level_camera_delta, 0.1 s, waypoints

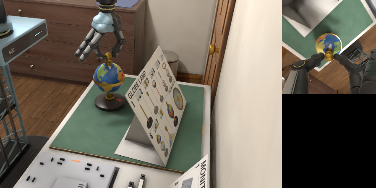R -120 485 1051, -1 100 -2, -87 -1 -49, 26, tips 0 -26 176, 30 124 157, 0 24 179, -30 121 160. Base. Camera 745, 2 54 84, 100 -3 0

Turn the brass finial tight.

R500500499500502500484t500507497i500494505m500486494r500497502
